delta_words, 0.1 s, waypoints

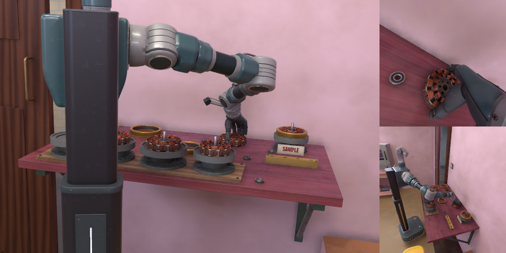R 195 461 1668, 0 100 0, 38 0 93, 96, tips 15 -10 123, 21 116 118, 4 116 120, -13 112 118, -28 108 100. Base. Camera 478, 1 24 97, 100 -4 0

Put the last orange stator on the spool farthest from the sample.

R up 1 tipaway 0 close 2t501529502i499484505m500488503r501494502l500500501 B500500500
